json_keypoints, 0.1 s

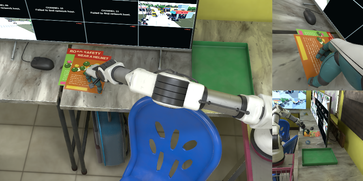R 979 -396 20, 1 -1 -100, 62 -78 1, 60, tips 16 9 124, 21 84 125, 4 85 125, -9 33 67. Camera 727 697 1490, 4 -59 -81, -100 -6 0
{"arm": {"points": [978.0, -394.7, 139.9, 953.8, -364.4, 19.5, 1003.9, -427.2, 20.4], "thumb": [16.3, 8.9, 124.2], "index": [21.3, 83.8, 125.2], "middle": [4.0, 84.6, 125.4], "ring": [-9.2, 33.3, 66.8]}}

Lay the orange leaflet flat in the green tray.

{"arm": {"points": [977.9, -395.0, 133.0, 953.8, -364.6, 12.5, 1003.8, -427.5, 13.5], "thumb": [16.3, 9.0, 124.2], "middle": [4.0, 83.8, 125.2], "ring": [-9.2, 33.3, 66.7]}}
